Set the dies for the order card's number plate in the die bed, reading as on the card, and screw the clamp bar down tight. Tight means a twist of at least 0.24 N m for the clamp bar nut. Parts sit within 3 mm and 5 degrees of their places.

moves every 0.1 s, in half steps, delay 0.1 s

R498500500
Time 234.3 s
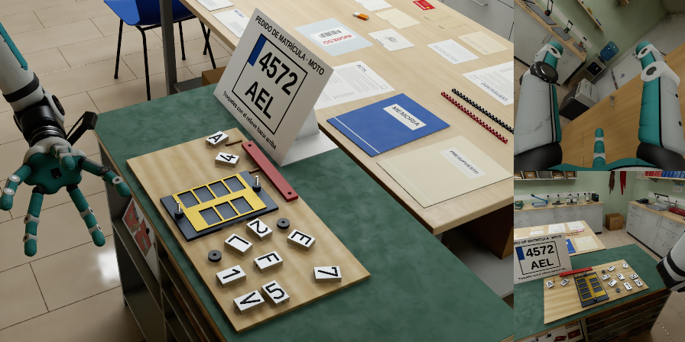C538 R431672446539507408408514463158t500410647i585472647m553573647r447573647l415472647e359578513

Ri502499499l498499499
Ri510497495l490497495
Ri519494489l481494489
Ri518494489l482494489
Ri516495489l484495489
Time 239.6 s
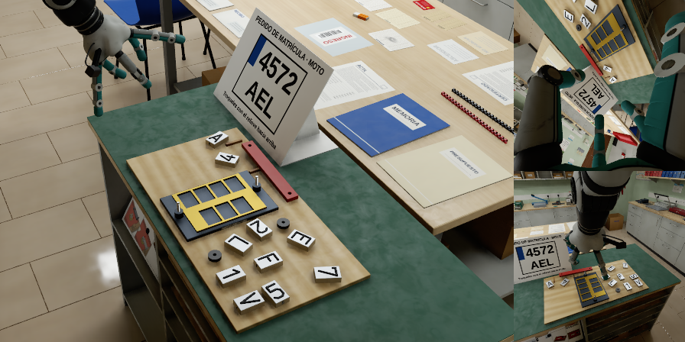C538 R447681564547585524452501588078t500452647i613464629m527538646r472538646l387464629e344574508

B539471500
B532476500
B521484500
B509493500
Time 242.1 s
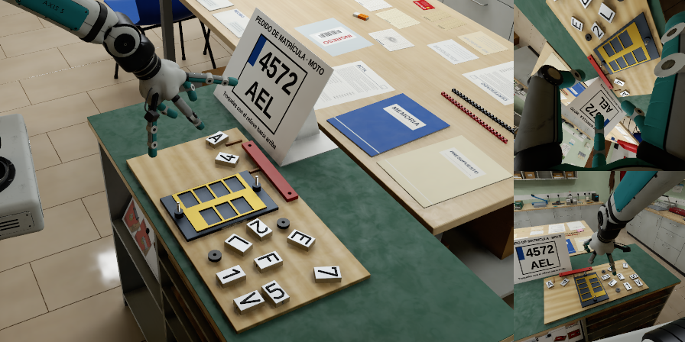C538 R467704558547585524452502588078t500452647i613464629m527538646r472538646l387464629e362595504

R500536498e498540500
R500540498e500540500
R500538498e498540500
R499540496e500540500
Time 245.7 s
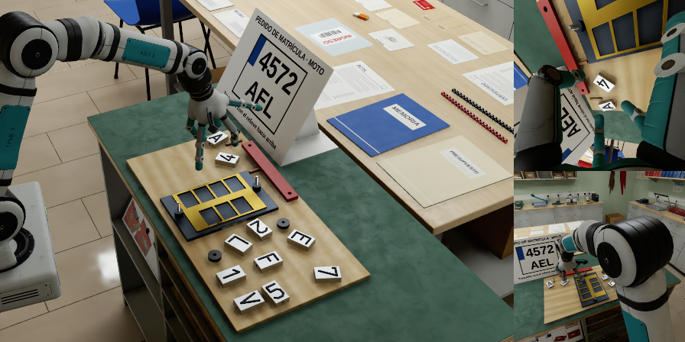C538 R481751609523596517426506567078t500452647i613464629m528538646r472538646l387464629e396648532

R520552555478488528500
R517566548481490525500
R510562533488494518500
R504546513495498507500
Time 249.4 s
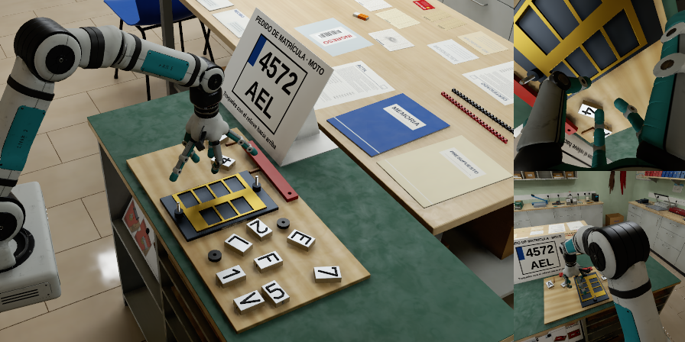C538 R473763597500600500450500587052t500466647i613463629m520528647r480528647l388463629e404654538

Rt500498500m501501500r499501500
Rt500495500m503504500r497504500
Rt500492500m505507500r495507500
Rt500492500m505507500r495507500
hold
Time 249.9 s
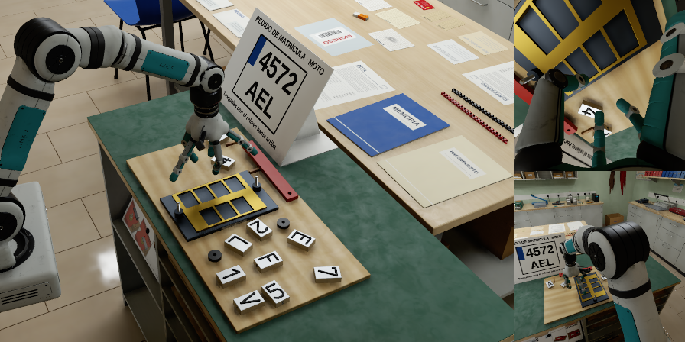C538 R473763597500600500450500587067t500458647i613463629m524533647r476533647l388463629e404654538

hold
hold
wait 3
R503490507505498495500t500498500m501502500r499502500
R510484522508494491500t500497500m502503500r498503500
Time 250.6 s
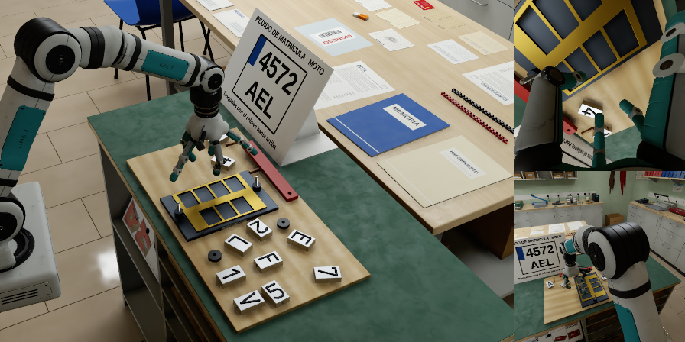C538 R473763597500600500450500587072t500456647i613463629m526536647r474536647l388463629e404654538

R521486549511488488500
R533496572509484487500
R537514581500482500500
R534530576490482510500
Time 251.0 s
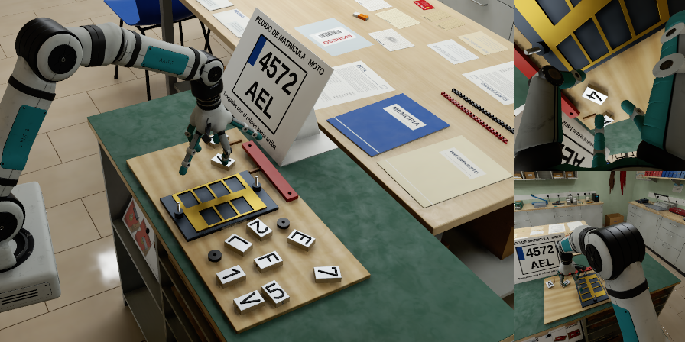C538 R479761610507600506442499581079t500453647i613463629m528538647r472538647l388463629e408659545

R523534547490488510500
R510528520495494505500
R502514502500498502500
R498506498
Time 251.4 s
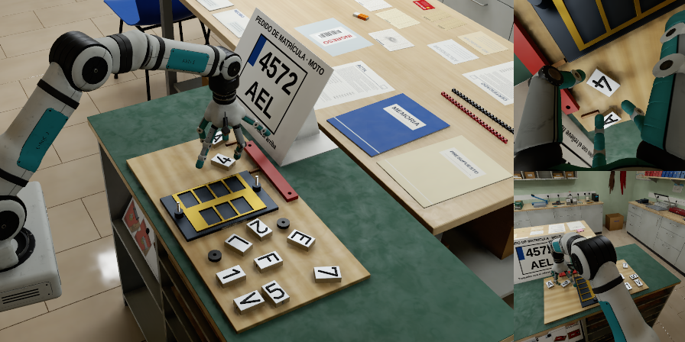C538 R483769620500600500435500576079t500453647i613463629m528538647r472538647l388463629e415669553

hold
hold
hold
R499512496t500504500m498497500r502497500
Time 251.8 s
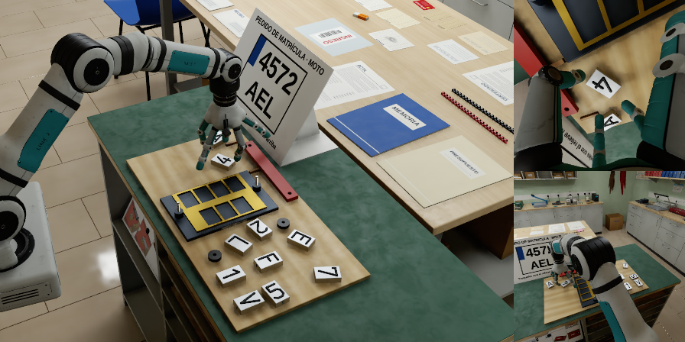C538 R483769620500600500435500576079t500453647i613463629m528538647r472538647l388463629e415669553

R497526495t500508500m495494500r504494500
R499532496t500510500m494491500r506491500
R498528498t500506500m497495500r504494500
R498516498t500506500m497495500r503496500
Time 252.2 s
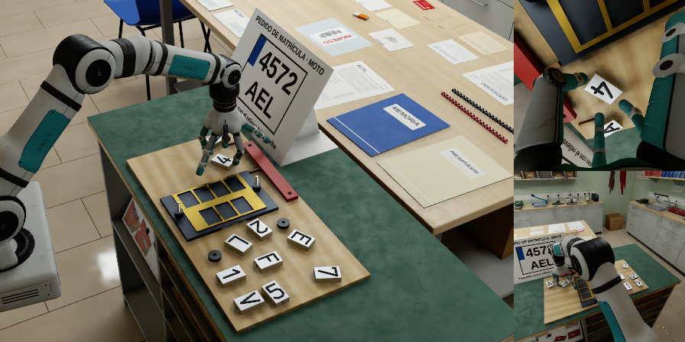C538 R483775619500600500435500576063t500462647i613463629m523532647r477532647l388463629e416671554

Rt500502499m499498499r501499499
R498498498t500505498i497501503m497496498r502497498l503501503
Rt500506497i494502505m496495497r503496498l506502505
Rt500506498i494502505m496495498l506502505
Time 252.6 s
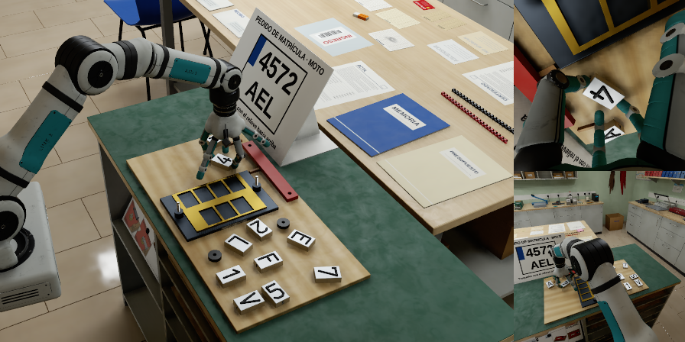C538 R483777619500600500435500576057t500464646i612463630m522531647r479529646l389464630e417671554

Ri494502505m497494499l506502505
Ri494502505l506502505
Ri494502505m497493498l506502504
R498490498t500505499i494502504m497492498l506502504
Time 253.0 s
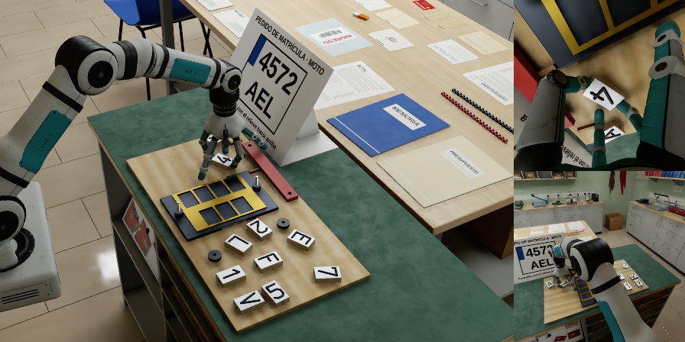C538 R483777619500600500435500576055t500465646i605466636m521532647r481526645l395466636e417671554

R498480498i495502504l506502504
R500472498i496502503r501499500l507502504
R500470498t500506498i497501502l507502504
R498472498i500500499l507502504
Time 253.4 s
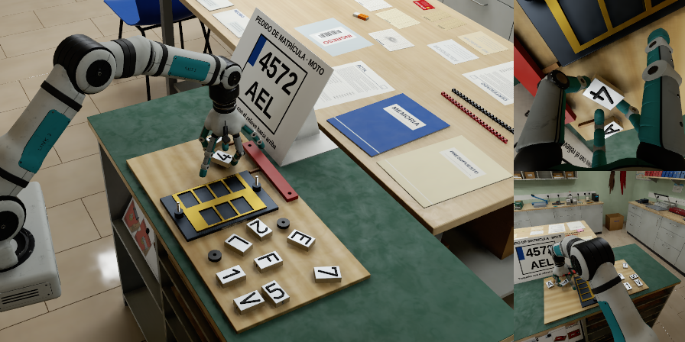C538 R483773619500600500436500576054t500465646i598468641m521531647r481526645l404469641e416669553

R498476498i501500499
Ri498501501
R498494498i495502503
hold
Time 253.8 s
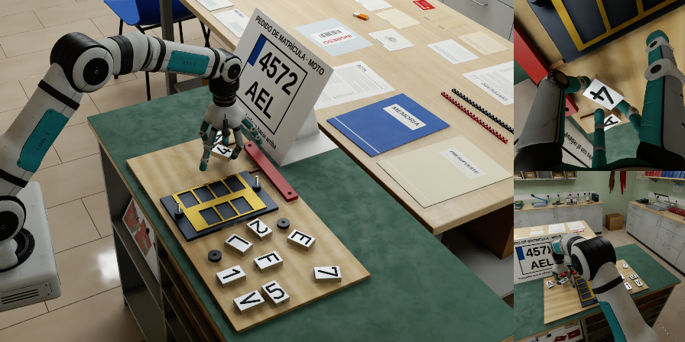C538 R483769619500600500435500576054t500465646i597469641m521531647r482525645l409470645e415669553

hold
R496486489500504500500
R490476478500508500500
R478474455500514500500
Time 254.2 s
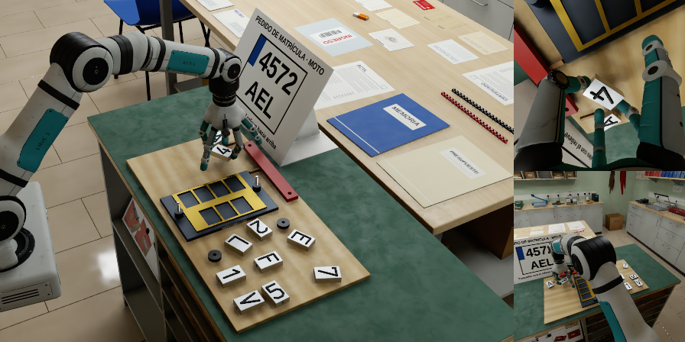C538 R482768618500600500437500578054t500465646i593470644m521531647r482525645l410470645e414666551

R468476433500520500500
R460480415500528500500
R454486401500534500500
R451492397500534500500
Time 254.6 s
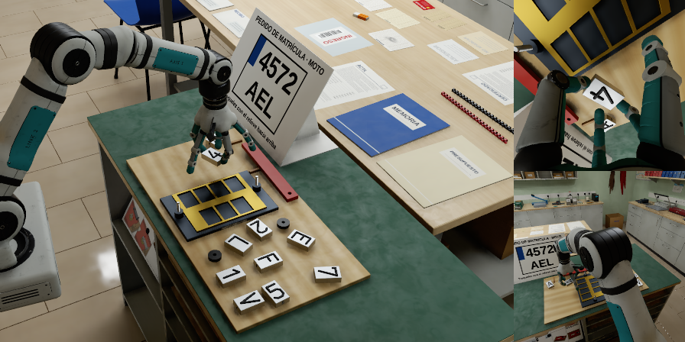C538 R475764602500600500452500588054t500465646i593470644m521531647r482525645l410470645e405654539

R453498399498534502500i499500500m498492497
R458506410498530502500
R466512426500524502500i498500501
R475514448500516502500
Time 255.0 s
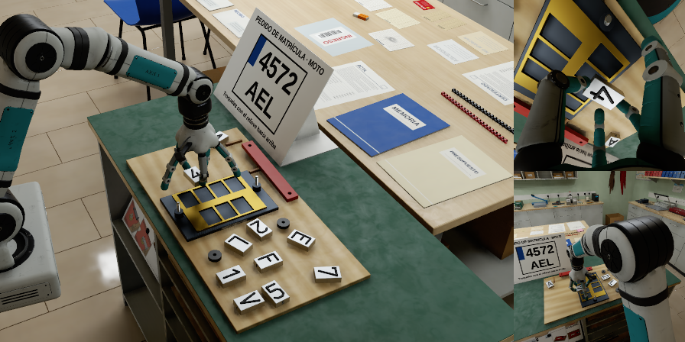C538 R466764582500600500475500597054t500465646i592470644m522531646r482525645l410470645e396647528

R485514471498510500500
R494510487
R497506493
hold
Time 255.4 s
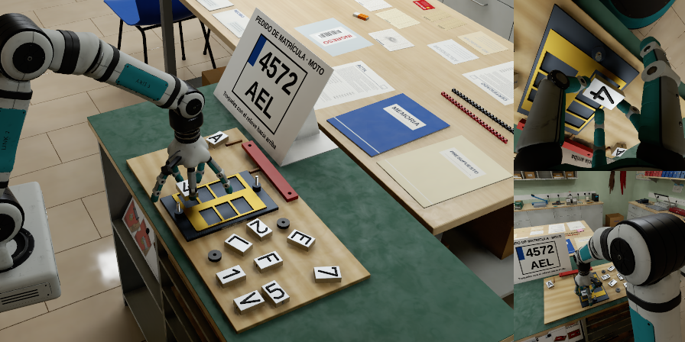C538 R463768576500600500481500598054t500465646i591470645m522531646r482525645l410470645e395647527

hold
hold
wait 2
R500510500496502501500
R502524500490502500500
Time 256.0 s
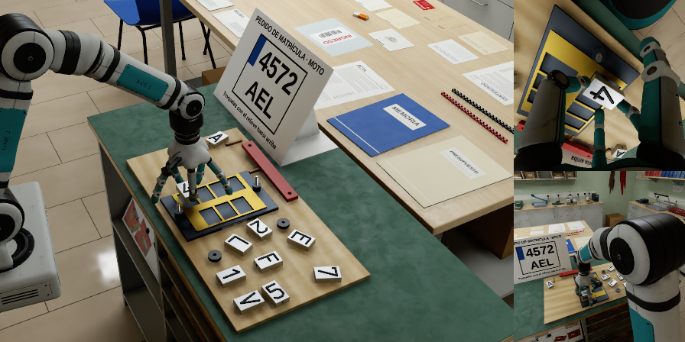C538 R463768576500600499481501598054t500465646i591470645m522531646r482525645l410470645e396647528

R500524500
R498516500496500499500
R498508500502500500500
R497502504506500503500
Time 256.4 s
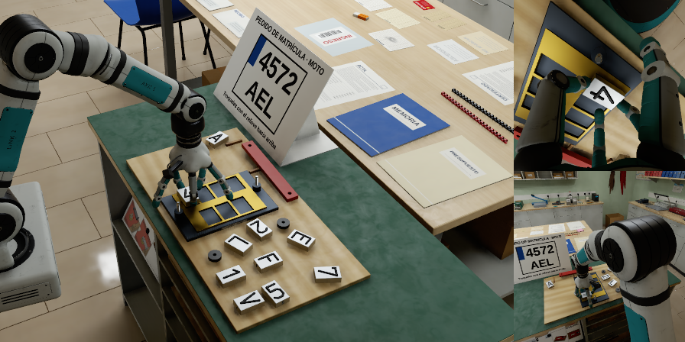C538 R464773577500600494482506598054t500465646i591470645m522531646r482525645l410470645e399649530

R498500502506500503500
R500500500506500503500
R502500498
R505500497m496494499
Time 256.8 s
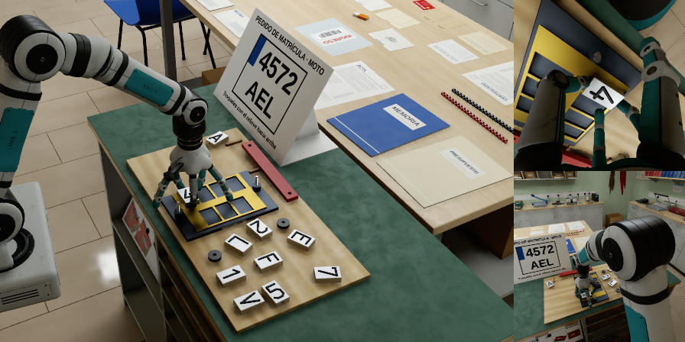C538 R464774577498600498482501598054t500464646i591470645m522530646r482525645l410470645e400649530

R501498496503500496500
R497498495503500494500
R497498495
hold
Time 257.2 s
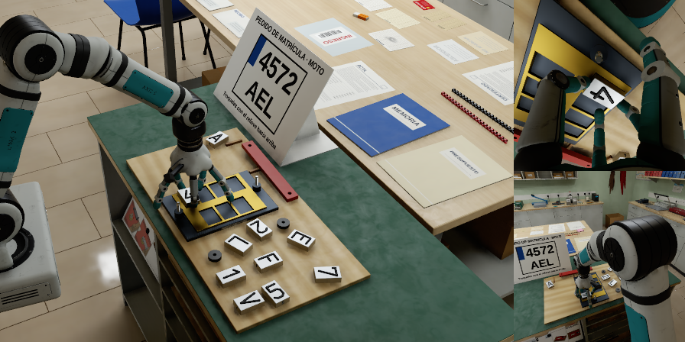C538 R464774577500600500482500598054t500465646i591470645m522531647r482525645l410470645e399648529

hold
hold
R499500496t500504499m498494498
R499502496t500501500m499498500
Rt500499500m501500500
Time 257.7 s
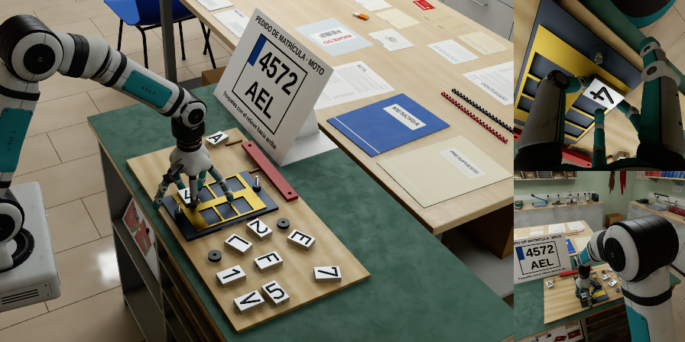C538 R464774577500600500482500598054t500465646i591470645m522531647r482525645l410470645e399648529

R498498498m501501500r499501500
R498484498t500499499
R501470494501500496500t500499500m501501500r499502500
R511460476506500489500t500497500i503499499m502502500r497504500l497499499
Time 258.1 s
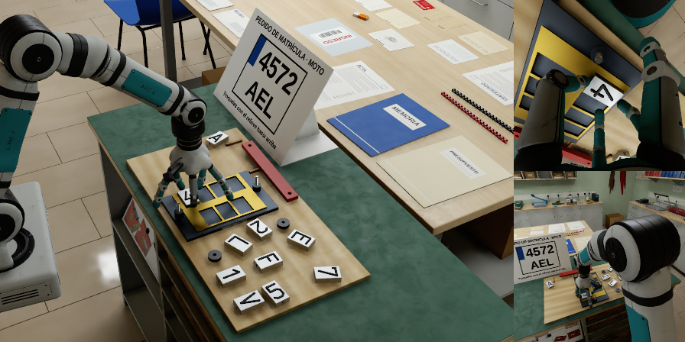C538 R464771576501600500482500598057t500463646i591470645m523532647r481526645l410470645e397647528

R525460456512500480500t500493500i512496493m504505500r494508501l488496493
R537466434516498471500t500491500i512496492m505507500r492510501l484495490
R546476419516496462500t500493500i510497493m504504500r494508501l485495489
R555484409512498460500t500496500i509497493m502502500r496505501
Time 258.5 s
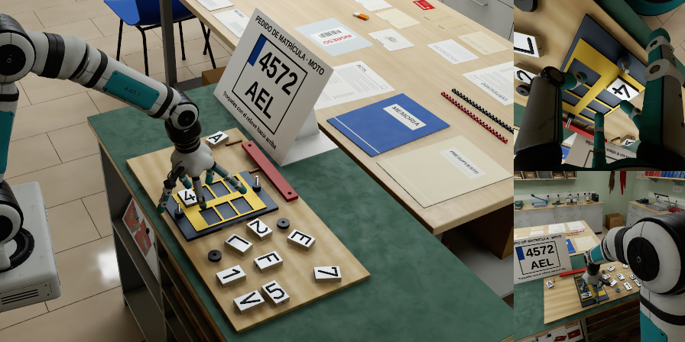C538 R473764564522597511479493598075t500454646i602467638m527538647r474535646l394465635e387643517

R560488404508498461500i510497492r498503501l496499496
R562492400500498467500l494498495
R565494397492500476500i505499496
R567498397488500487500
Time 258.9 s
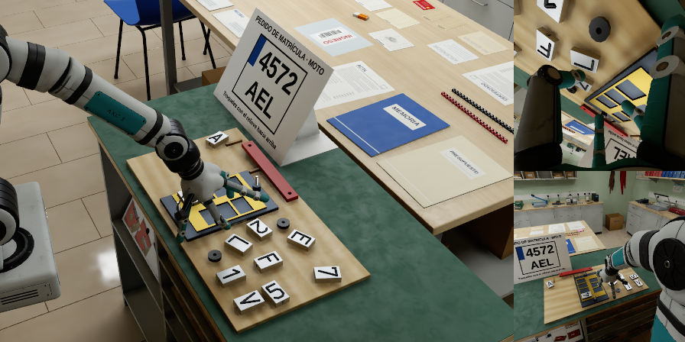C538 R488761543544589514477497597079t500453646i612464630m528538647r472538647l391464633e384642512

R569500397485500501500
R571502398485500515500l497499497
R571504400484498528500
R567508405487498536500
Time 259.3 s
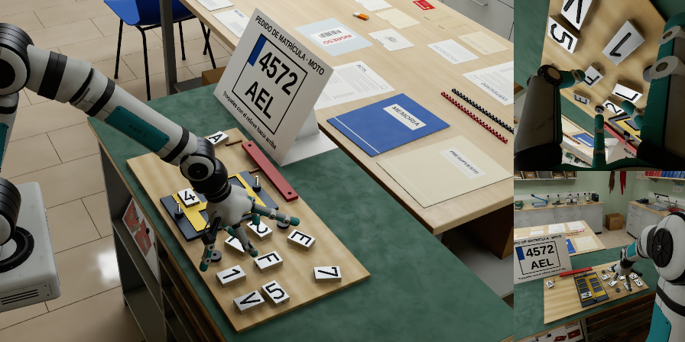C538 R501762523538592506475504597079t500453646i612464630m528538647r472538647l389464631e393644510

R562512414490498539500
R551516426495498538500
R540518441497498534500
R526518460497500524500
